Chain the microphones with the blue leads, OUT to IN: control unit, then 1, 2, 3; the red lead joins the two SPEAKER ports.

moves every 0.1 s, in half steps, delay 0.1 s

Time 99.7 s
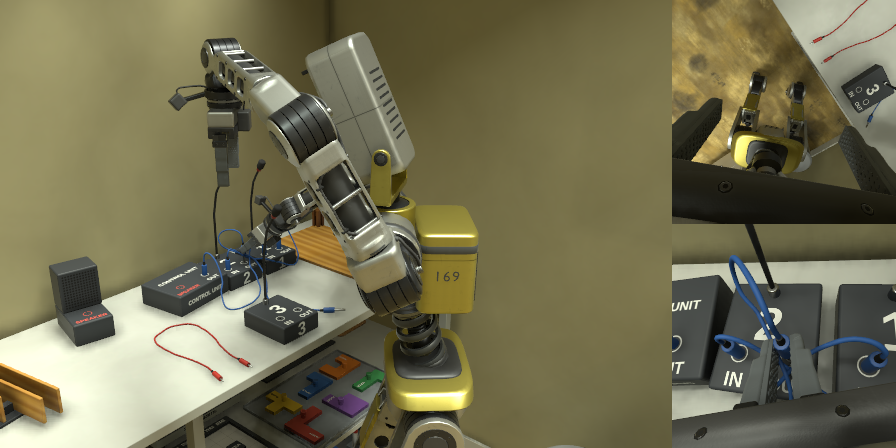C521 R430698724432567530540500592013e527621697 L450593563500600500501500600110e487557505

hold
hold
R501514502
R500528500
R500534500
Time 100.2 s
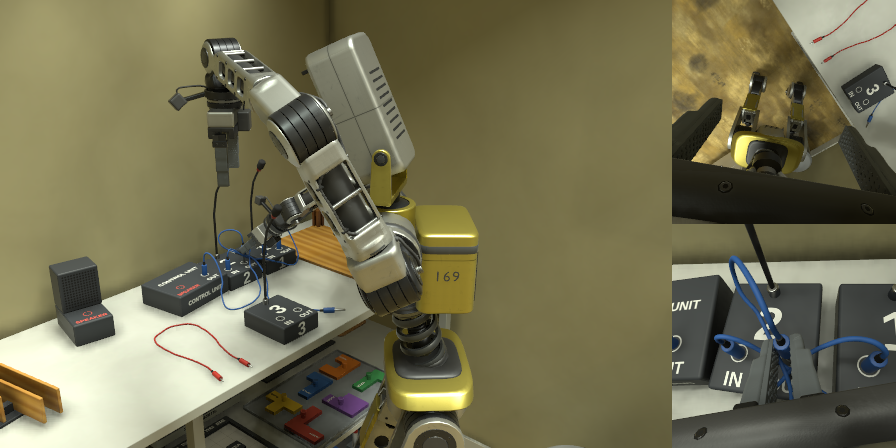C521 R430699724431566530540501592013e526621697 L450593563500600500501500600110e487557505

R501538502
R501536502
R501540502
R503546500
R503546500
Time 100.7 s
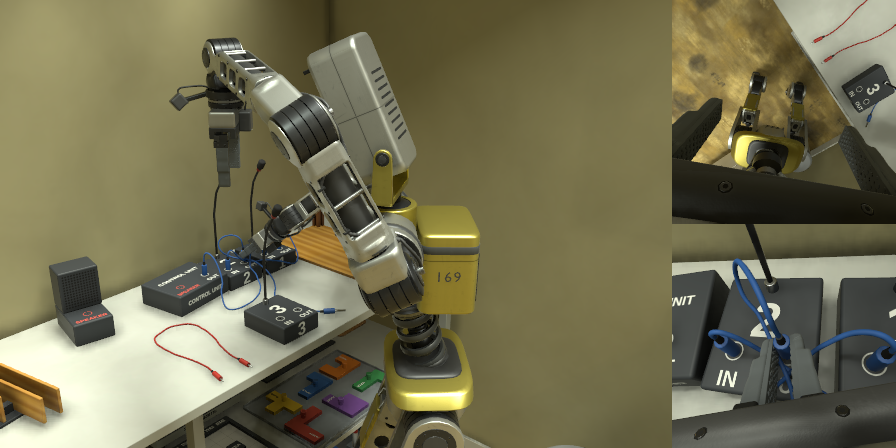C521 R430702724430565530540500592013e524623697 L450593562500600500501500600110e487557504

R503540500497500492500
hold
hold
hold
hold
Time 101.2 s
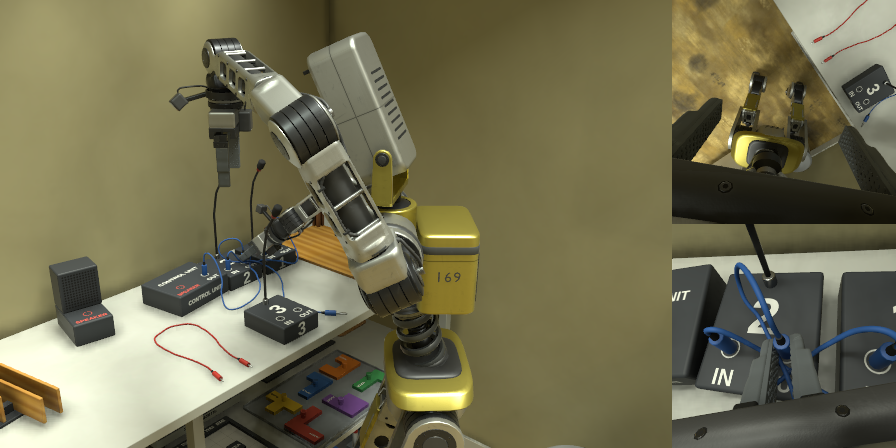C521 R430704724430565530540501592013e523624697 L450593562500600500501500600110e487557504

hold
hold
hold
R503522500498500494500
R503512500
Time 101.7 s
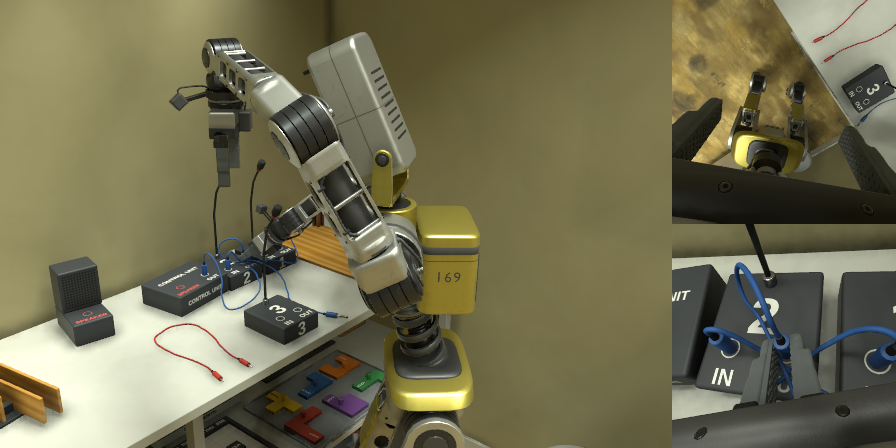C521 R430704724430565530540501592013e523624697 L450593562500600500501500600110e487557504

R503506500499500496500
R503500500
hold
hold
hold
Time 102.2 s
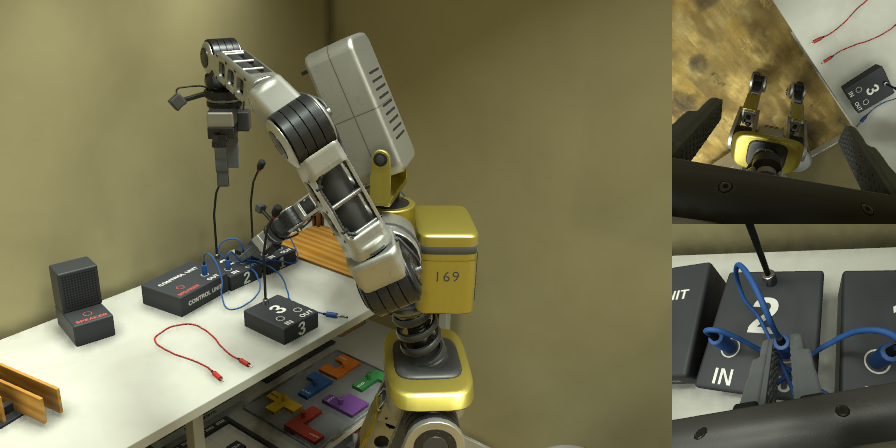C521 R430704724431566530540500592013e524623697 L450593563500600500501500600110e487557505

R503500500502500499522
hold
hold
hold
R502496496
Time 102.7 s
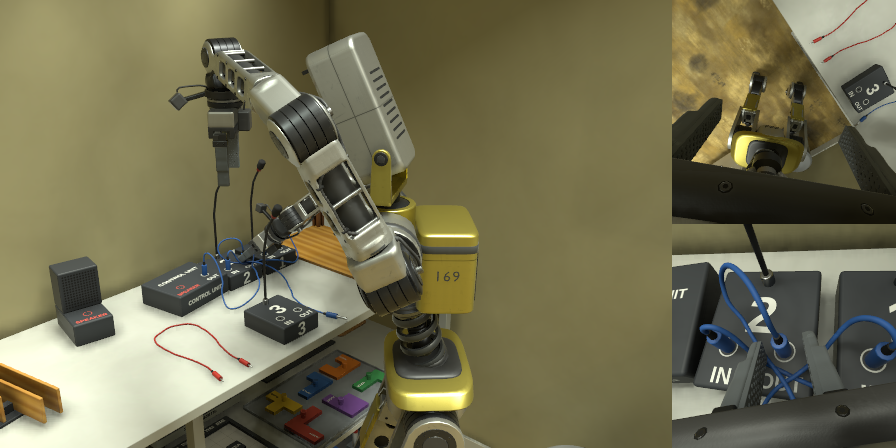C521 R431704724432566530540500592035e524623697 L450593563500600500501500600110e488557505

R511488492
R527474486500502500500
R544458478500504500500
R551450468499510498500e563468491
R547454456498520497500e555476490
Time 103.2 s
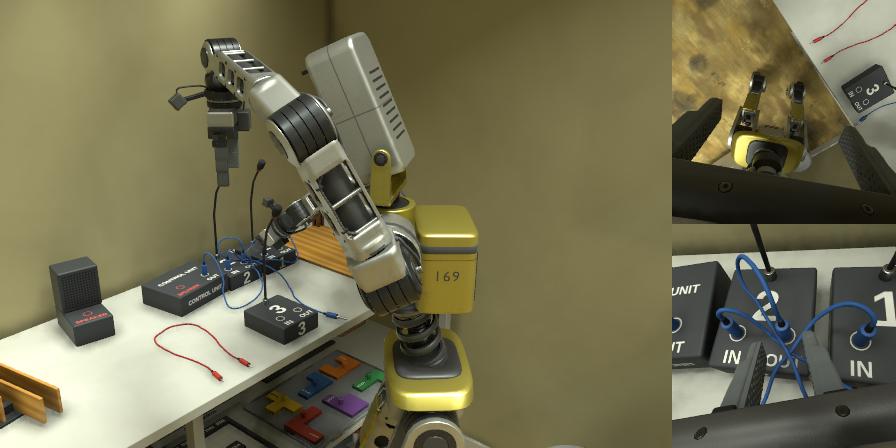C521 R438697720433567532542499591035e531618696 L450593563500600500501500600110e487557505

R543468447495526494500
R542486445489526485500
R544498445484518477500
R549506445480510473500
R552506445479506471500
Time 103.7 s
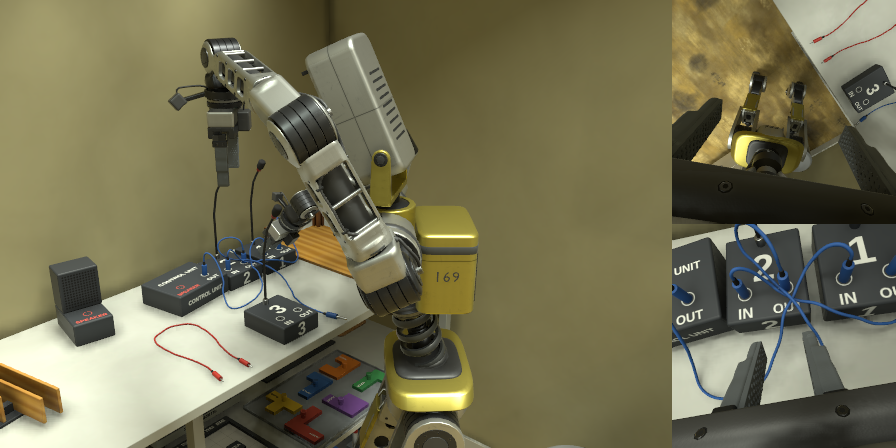C521 R452691704452580536560500580035e540612694 L450593563500600500501500600110e487557505

R552506450479504471500
R553506451479502471500
R553504454476500470500
R553504454476498470500e508496497
R552504452477498472500
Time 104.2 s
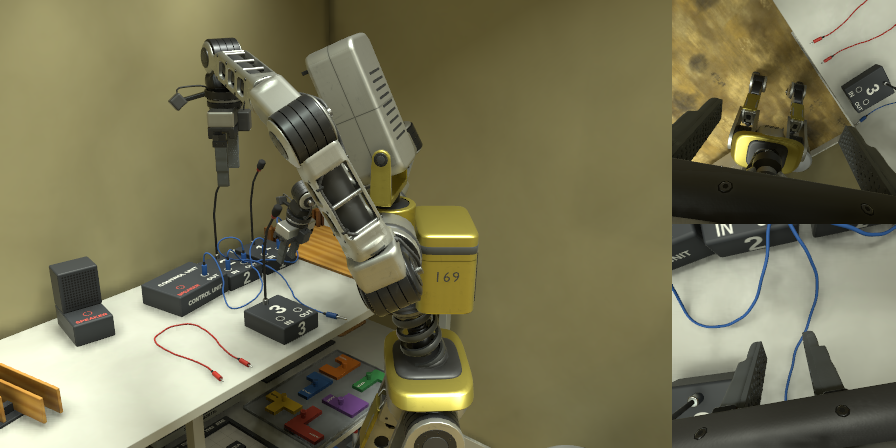C521 R465692692474595520561500579035e542608693 L450593563500600500501500600110e488557505

R551504455477500472500
R551504458478500469500
R549502459479498471500
R548502457479498471500
R546500461479500471500
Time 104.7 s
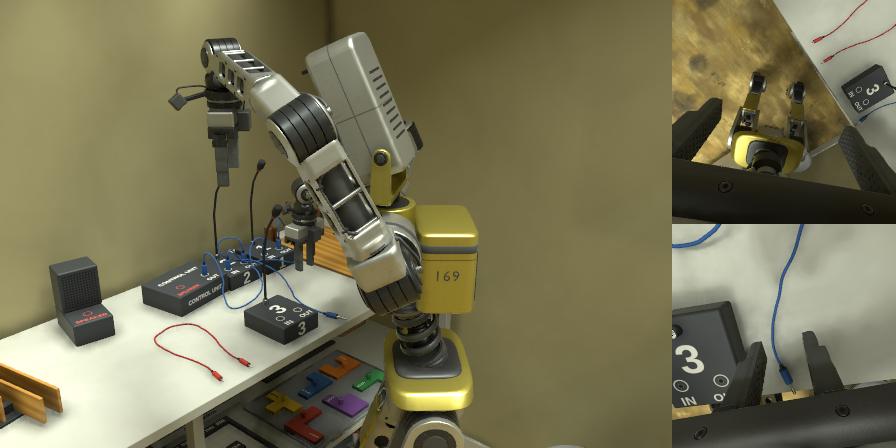C521 R479693680501600500560500580035e543608693 L450593563500600500501500600110e487557504

R543498464479500471500
R536498469476500470500
R531500475476500470500
R528506477479498471500
R524516472479498471500
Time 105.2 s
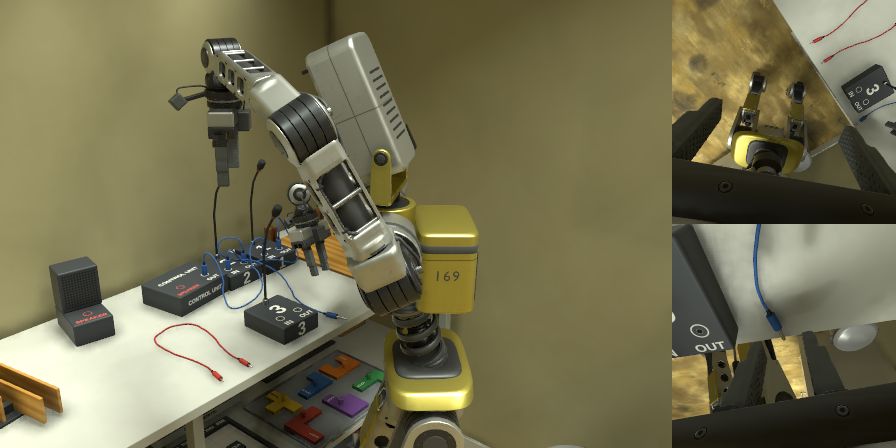C521 R490693671528594479560500580035e539609694 L450593563500600500501500600110e487557504

R522528466480498473500
R523542464482496476500
R520542466486496481500
R513534473492498486500
R508520484495498494500
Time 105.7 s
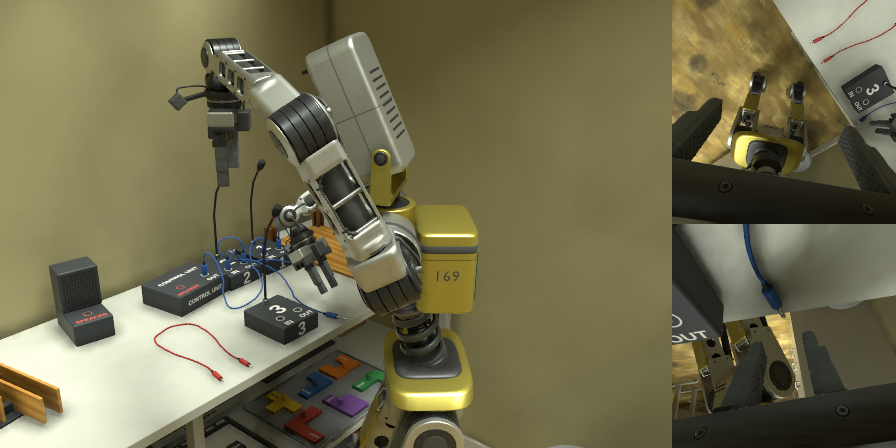C521 R495702662549580466557500582035e528618697 L450593563500600500501500600110e487557504

R504508495
R500502500500500500500
hold
hold
hold
R499510498500502500497
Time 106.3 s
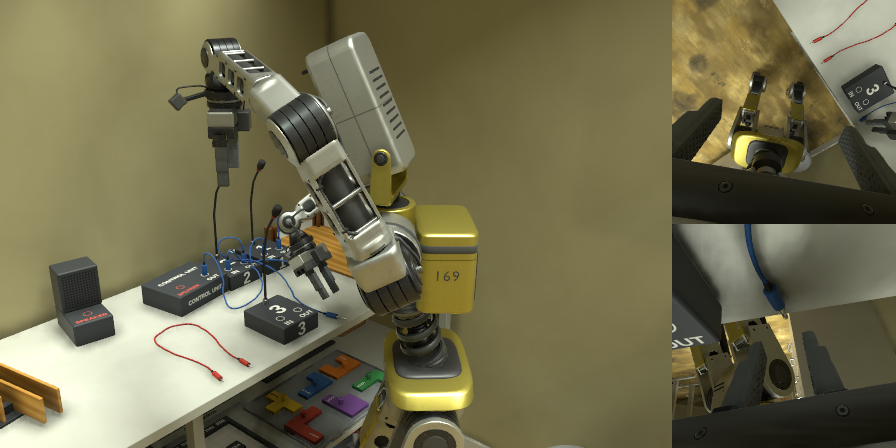C521 R496704661550579465557500582035e526620697 L450593563500600500501500600110e487557504

R499522498500504500500
R499532498500504500500
R499540498500506500500
R499544498500508500500
R499544498500506500500
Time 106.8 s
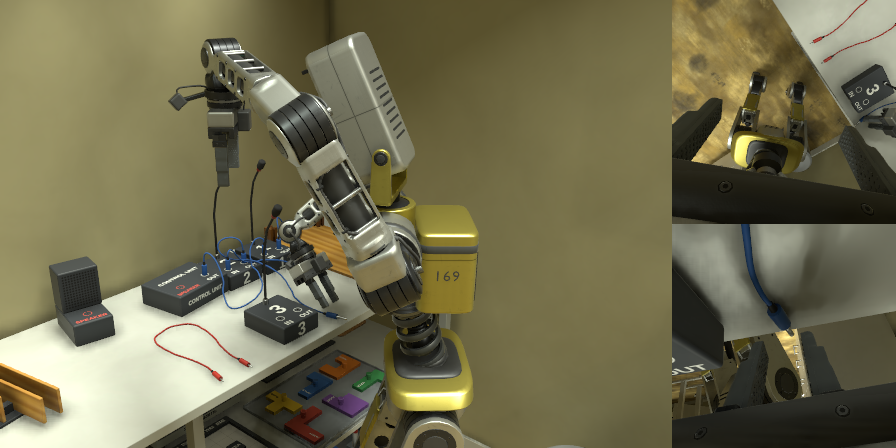C521 R496712660549579463561500580032e523623697 L450593563500600500501500600110e487557504

R499536498500504500500
R497526500500504500500
R498514501
hold
hold
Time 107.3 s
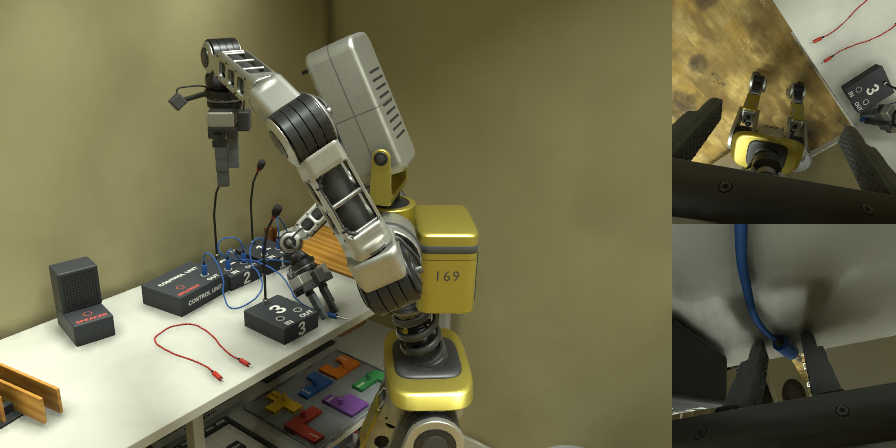C521 R495719660548578461563500577032e520627697 L450593563500600500501500600110e487557504

R500500500500500500468
hold
hold
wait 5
R499500498
hold
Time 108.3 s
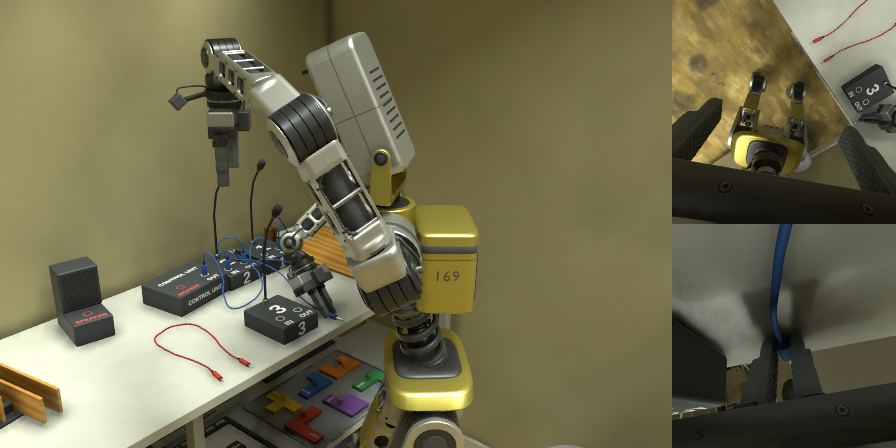C521 R495719660548578461563500577013e520627697 L450593563500600500501500600110e487557504

hold
hold
R498492504502496503500
R497484510505492506500
R495470516507484510500
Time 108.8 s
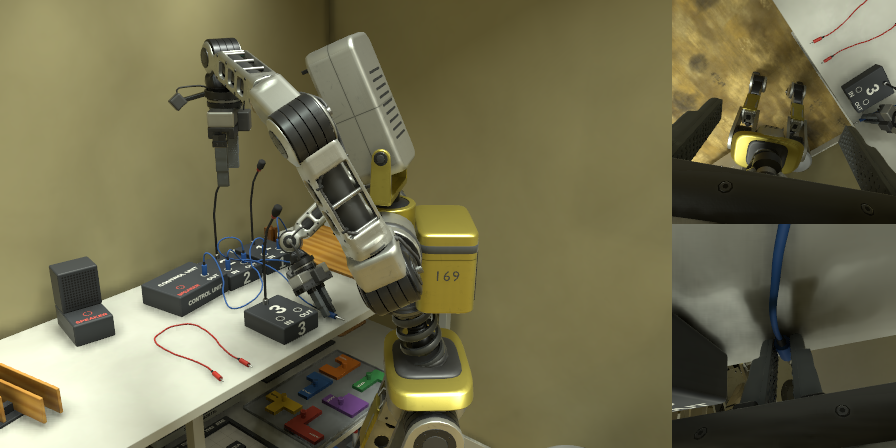C521 R495718661547580463562500579013e520626697 L450593563500600500501500600110e487557504

R491460521509478513500
R486454522511476519500
R485452523513474521500
R484454522511472522500
R483458520510474525500e536474496
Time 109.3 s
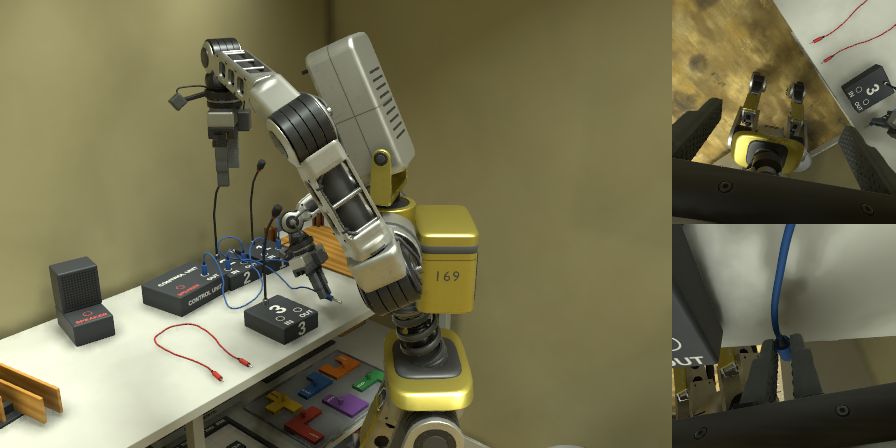C521 R491705667538591483541500591014e528617696 L450593563500600500501500600110e487557504

R480460517510476525500e538480495
R478464514510476527500e537474493
R478468511508476529500e535474490
R476472508507478530500e537478490
R474476504505480531500e539480489
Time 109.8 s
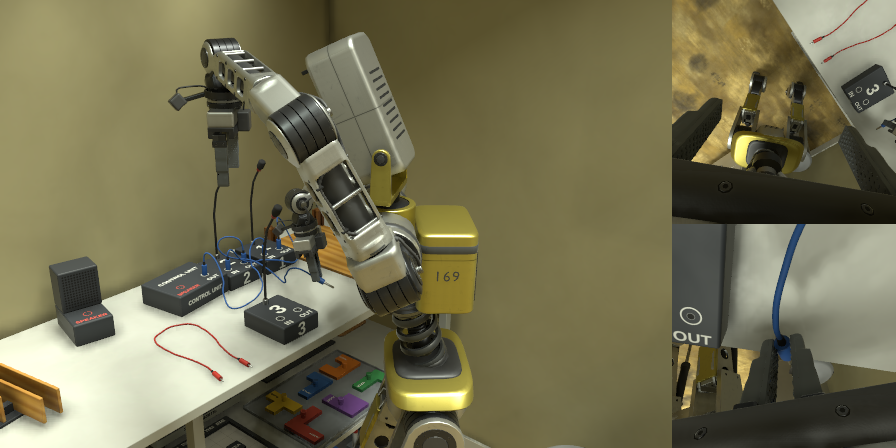C521 R486696670518598496521500598014e536612695 L450593563500600500501500600110e487557505

R474480502504480532500
R473484500504480532500
R473486497502482533500
R471488494500484534500
R471490491500486534500
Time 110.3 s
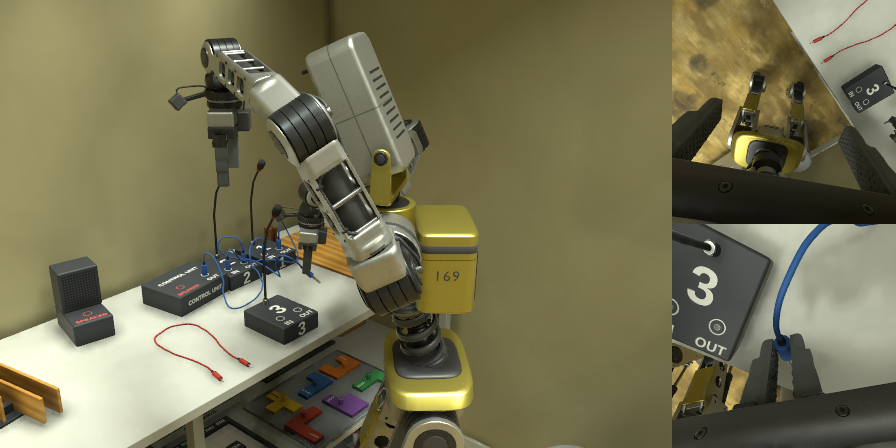C521 R478691670484599500501500600014e549606690 L450593563500600500501500600110e487557504

R472492488499486533500
R473494487498484534500
R475494486498484534500
R475492483498484534500
R479492481495482534500
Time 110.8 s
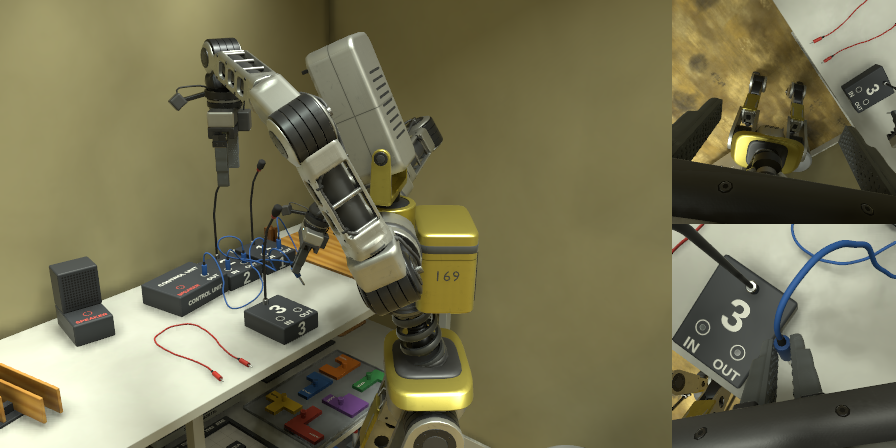C521 R470689666454589494487500599014e556604687 L450593563500600500501500600110e487557504

R483492480494482532500e512484489
R488490477494482532500e496470491
R494488472492480530500e485462493
R501486464490476527500
R509486461490474524500
